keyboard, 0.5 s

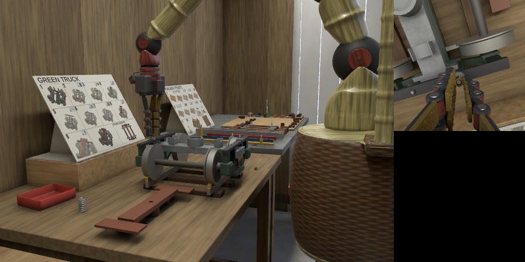R -151 189 1208, 0 100 0, -60 0 -80, 11. Base. Camera 364, 0 16 99, 100 1 0

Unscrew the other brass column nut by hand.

> w1 q3 z10
